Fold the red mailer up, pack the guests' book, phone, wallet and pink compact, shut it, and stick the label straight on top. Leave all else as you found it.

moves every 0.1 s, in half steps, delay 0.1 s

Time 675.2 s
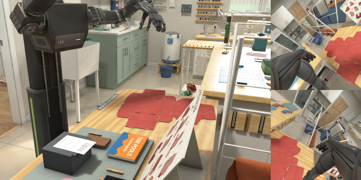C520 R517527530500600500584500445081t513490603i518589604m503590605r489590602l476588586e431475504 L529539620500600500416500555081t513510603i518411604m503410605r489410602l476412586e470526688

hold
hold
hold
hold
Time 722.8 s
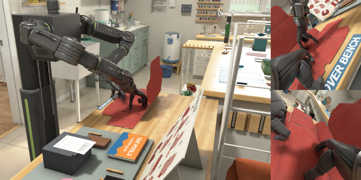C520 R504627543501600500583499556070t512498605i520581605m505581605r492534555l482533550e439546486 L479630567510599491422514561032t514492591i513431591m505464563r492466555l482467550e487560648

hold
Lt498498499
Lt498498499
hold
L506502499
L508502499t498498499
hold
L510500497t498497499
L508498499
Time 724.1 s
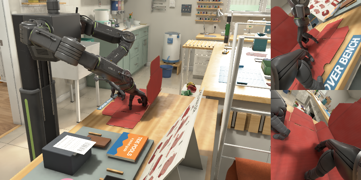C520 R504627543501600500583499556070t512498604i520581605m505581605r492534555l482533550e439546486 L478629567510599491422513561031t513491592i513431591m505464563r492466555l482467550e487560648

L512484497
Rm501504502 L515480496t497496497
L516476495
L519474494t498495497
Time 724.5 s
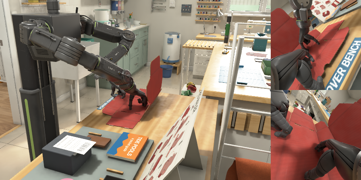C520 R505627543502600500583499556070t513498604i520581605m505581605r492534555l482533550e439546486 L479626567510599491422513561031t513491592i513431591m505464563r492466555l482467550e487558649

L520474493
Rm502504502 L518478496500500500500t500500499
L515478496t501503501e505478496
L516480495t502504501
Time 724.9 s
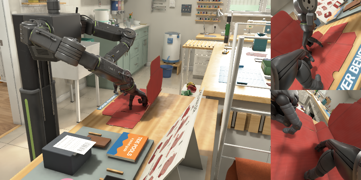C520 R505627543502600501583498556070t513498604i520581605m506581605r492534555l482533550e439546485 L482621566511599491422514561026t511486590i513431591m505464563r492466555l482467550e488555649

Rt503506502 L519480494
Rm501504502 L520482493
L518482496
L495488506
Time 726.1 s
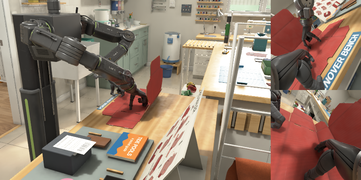C520 R505627543501600501583499556070t512497605i519579606m504580604r492534552l482533547e439546486 L477627574513598489422517561030t513490591i513431591m505464563r492466555l482467550e486559655

Rt501506501i500499500r500501498l500501498 L500502500
Rt501504500m501499501r500501499l500501499
Rt501503500i500501500m501500501r500501501l500500501 L500500497
L495490486502500501500
Rr500500502l500500502 L489482474503500502500
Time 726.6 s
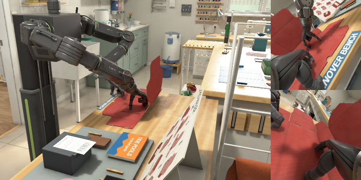C520 R505627543501600501583499556070t512497604i520579605m505580604r492534551l482533546e439546486 L477628574513599489422517561030t513490591i513431591m505464563r492466555l482467550e485559655

Rr500500502 L490488470505502504500
Rl501500502 L496502472
Rt500502501m501500501r500500502 L502518481502500504500e502504477
L506524489
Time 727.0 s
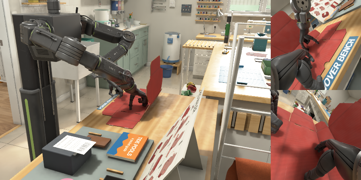C520 R505627543501600501583499556070t512497604i520579605m505580604r492534553l482533548e439546486 L475627569511599492422514561030t513490591i513431591m505464563r492466555l482467550e486560649

L505520496
hold
Rl500500501
hold
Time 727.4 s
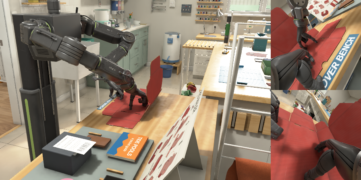C520 R505627543501600501583499556070t512497605i520579605m505580604r492534554l482533549e439546486 L476629568511599492422513561030t513490591i513431591m505464563r492466555l482467550e486560649

hold
Rr500499501 L501502498
L504504498
L504506498
L503508500
L500508500
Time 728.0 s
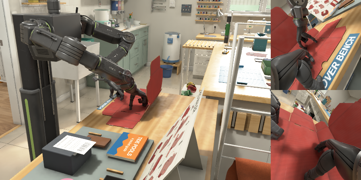C520 R505627543501600501583499556070t512497605i520579605m505580604r492533555l482533549e439546486 L476630568511599492422514561030t513490591i513431591m505464563r492466555l482467550e486561649

L501500498
L501500498
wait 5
L500500500
L499500502500500497500
L500500500
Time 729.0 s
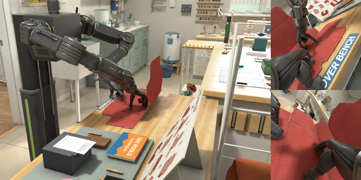C520 R505627543501600501583499556070t512497605i519579605m505580604r492533555l482533549e439546486 L476630568511599492422513561030t513490591i513431591m505464563r492466555l482467550e486561649

L507502498
L511500496
L514500495
L511500496
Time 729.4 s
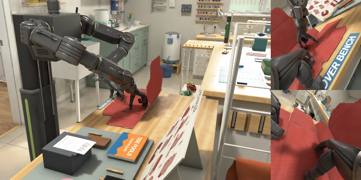C520 R505627543501600501583499556070t512497605i519579605m505580604r492533555l482533549e439546486 L477630568512599491422515561030t513490591i513431591m505464563r492466555l482467550e486561649

L511502496
L511502496
L511500496
L501500498
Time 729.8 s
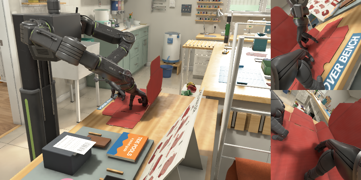C520 R505627543501600500583499556070t512497605i519579605m505580604r492533555l482533549e439546486 L479630567512599491422514561030t513491591i513431591m505464563r492466555l482467550e486561649

L500502500
Lt499498500
hold
Lt499499500
hold
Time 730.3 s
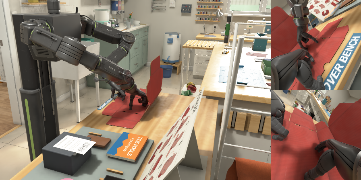C520 R505627543501600500583499556070t512497605i519579605m504580604r492533555l482533549e439546486 L478630568512599491422515561030t514490591i513431591m505464563r492466555l482467550e486561649

Lt498499500
L504502498499502502500t498499499
L505502496500502503500
hold
L505500496
Rt501502500 L505498496
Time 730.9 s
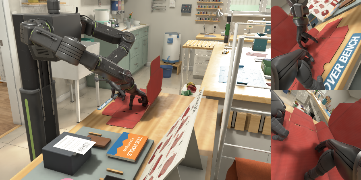C520 R505627543501600500583499556070t512497605i519579605m504580604r492533555l482533549e439546486 L478630567510599492422513562031t513491591i513431591m505464563r492466555l482467550e486560649

L505496496t498498499
L505494496
L507490498
L507488498t498497499
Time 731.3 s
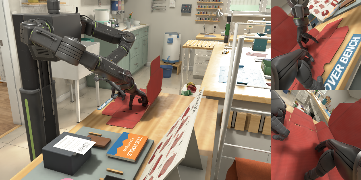C520 R505627543501600500583499556070t512497604i519579605m504580604r492533555l482533549e439546486 L479629567510599492422513562031t513491591i513431591m505464563r492466555l482467550e486560649

R494532498 L508484496
L511482496
L512478494t497496498
L515474494
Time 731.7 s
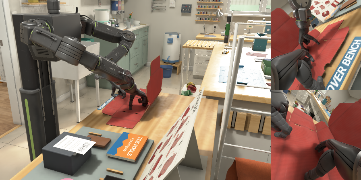C520 R505627543501600500583499556070t512497604i519580605m504580604r492533555l482533549e439546486 L479626567510599491423513562032t514492592i513431591m505464563r492466555l482467550e487559649

L518474493t497495497
R497532498 L519476494
L516478495t501502500e506478502
L516478495t502503501e506478499
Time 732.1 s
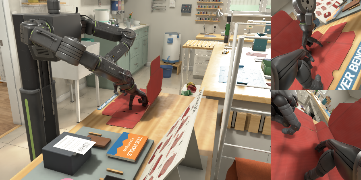C520 R505627543501600501583499556070t512497604i520579605m505580604r492533555l482533549e439546486 L482621566511599491423514562027t511487590i513431591m505464563r492466555l482467550e488555650

R494532498i500501500 L518478493t502503501e506478499
L519480492e504482501
L520482493e504482501
L504486501e502490504
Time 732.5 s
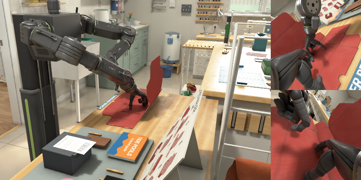C520 R505627543501600501583499556070t512497604i520579605m505580604r492533555l482533549e439546486 L485617565511599492423514562030t513490591i513431591m505464563r492466555l482467550e489551650

L475492514e500498507
L461512526498500499500
L465536534497500498500
L474556538497500498500
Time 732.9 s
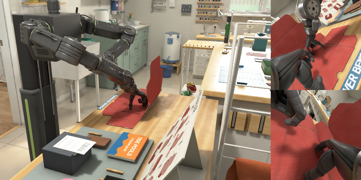C520 R505627543501600501583499556070t512497604i520579605m505580604r492533555l482533549e439546486 L481618568511599491423514562030t513490591i513431591m505464563r492466555l482467550e488551651

L479564539498500496500
L483552530
hold
L499510504
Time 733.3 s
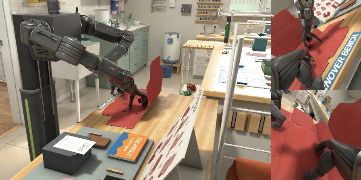C520 R505627543501600501583499556070t512497604i520579605m505580604r492533555l482533549e439546486 L477627574513599489423517562030t513490591i513431591m505464563r492466555l482467550e485559656

hold
hold
L500498497e504494495
L494490485500500503500e507492480
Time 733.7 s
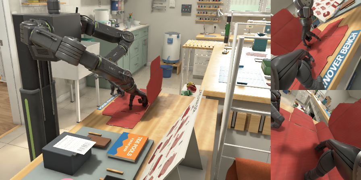C520 R505627543501600501583499556070t512497604i520579605m505580604r492533555l482533549e439546486 L477628574513599490423517562030t513490591i513431591m505464563r492466555l482467550e485560656

L489482472502500504500
L488490466504500505500
L493504470
L500518480
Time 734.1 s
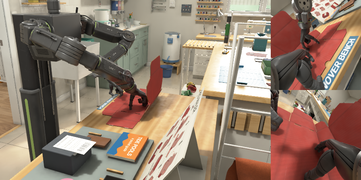C520 R505627543501600501583499556070t512497604i520579605m505580604r492533555l482533549e439546486 L475626569511599491423514562030t513490591i513431591m505464563r492466555l482467550e486560651

L507524490
L508520496
hold
hold
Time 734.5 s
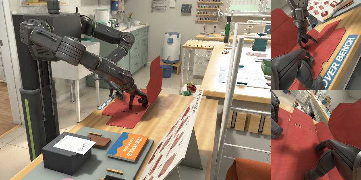C520 R505627543501600501583499556070t512497604i520579605m505580604r492533555l482533549e439546486 L476629568511599491423514562030t513490591i513431591m505464563r492466555l482467550e486561649

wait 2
L501504498
L501506498
L501508498
L503508500
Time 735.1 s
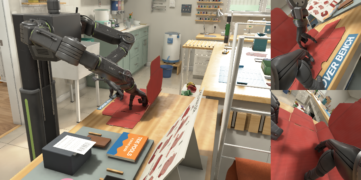C520 R505627543501600501583499556070t512497604i520579605m505580604r492533555l482533549e439546486 L476630568511599491423514562030t513490591i513431591m505464563r492466555l482467550e486562649

L501500498
L503500500
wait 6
L500500500502498501500
L503500500
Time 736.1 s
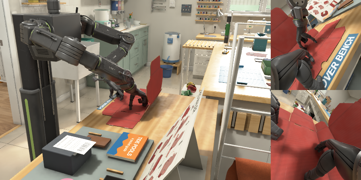C520 R505627543501600501583499556070t512497604i520579605m505580604r492533555l482533549e439546486 L476630568511599491423514562030t513490591i513431591m505464563r492466555l482467550e486562649

L508500496
L512502497500500500500
L514502495
L512502497
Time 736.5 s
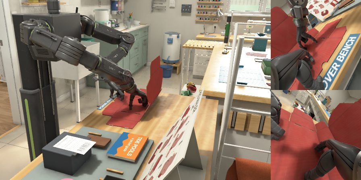C520 R505627543501600501583499556070t512497604i520579605m505580604r492533555l482533549e439546486 L477630568510599492422513561030t513490591i513431591m505464563r492466555l482467550e486562649

L512500497
L511500496
L512500497
L514502495
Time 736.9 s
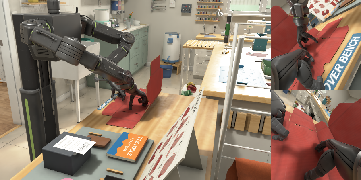C520 R505627543501600501583499556070t512497604i519579605m505580604r492533555l482533549e439546486 L479630567510599492422513561031t514491591i513431591m505464563r492466555l482467550e486561649

L500502500
Lt498497499
Lt497496499
hold
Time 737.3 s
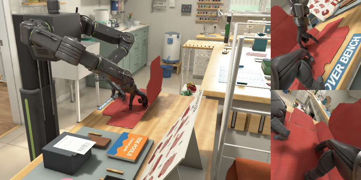C520 R505627543501600501583499556070t512497604i519579605m504580604r492533555l482533549e439546486 L479630567511599492422513561031t514491591i513431591m505464563r492466555l482467550e486562650

hold
Lt498498499
L504502498
L507502498
L508500496498500499500t498498499
hold
L507498498
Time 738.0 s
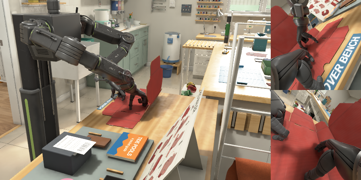C520 R505627543501600500583499556070t512497604i519580605m504580604r492533555l482533549e439546486 L479630567511599491422514561031t513491591i513431591m505464563r492466555l482467550e486562650

L507496498
L507494498t498497498
L508492496
L510488497
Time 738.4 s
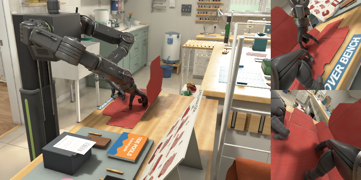C520 R505627543501600500583499556070t512497604i519580605m504580604r492533555l482533549e439546486 L479629567511599491422514561031t513491591i513431591m505464563r492466555l482467550e486561650

L510484497t498496498
L511482496
L514478495
L518474493t498496497
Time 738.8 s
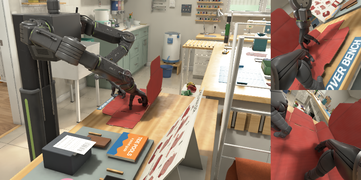C520 R505627543501600500583499556070t512497604i519580605m504580604r492533555l482533549e439546486 L479626567511599491422514561031t513491592i513431591m505464563r492466555l482467550e486560650

L520474493
L523474492e508474499
L524476491
L527478490t496495496
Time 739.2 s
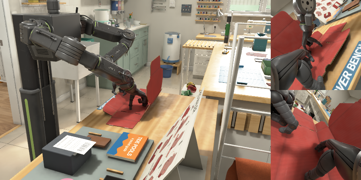C520 R505627543501600500583499556070t512497604i519580605m504581604r492533555l482533549e439546486 L481622567511599491422514561031t514491591i513431591m505464563r492466555l482467550e487557651

L528480489
L528482489t498497498
L523482492t501503501
L506484502t502505502
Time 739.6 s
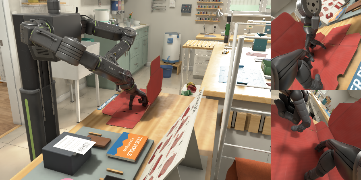C520 R505627543501600501583499556070t512497604i520579605m505580604r492533555l482533549e439546486 L486617565511599491422514561026t511486589i513431591m505464563r492466555l482467550e488553651

L478492513t502504501
L462510524e495512514
L463536533498500499500e488526519
L473554537498500496500e485536524
